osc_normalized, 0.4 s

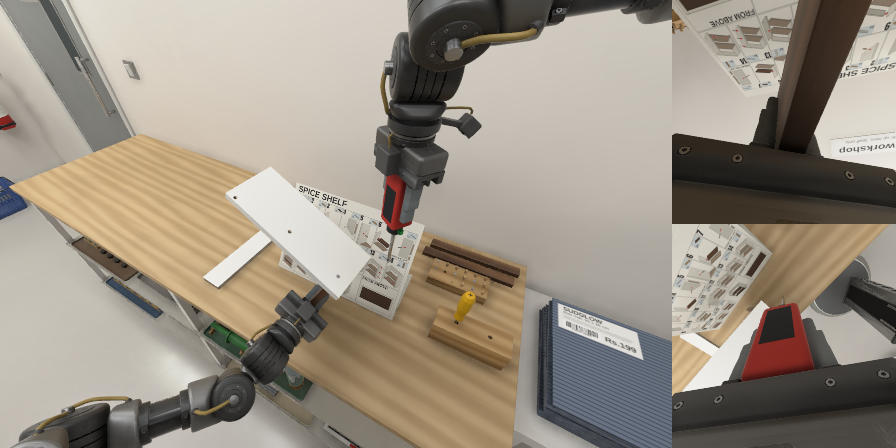R 495 -149 479, 0 0 -100, -95 -32 0, 42. L 548 -24 192, 77 -64 -2, 58 69 44, 15. Base. Head -6 42. Camera 136 -9 773, 74 -7 -67, -10 -100 0

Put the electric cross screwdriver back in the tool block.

[-0.110, -0.608, -0.160, -0.001, 0.005, -0.322, 0.42, -0.015, -0.034, -0.035, 0.455, -0.371, -0.012, 1.00, 0.000, 0.000, 0.000, 0.000, 0.000]
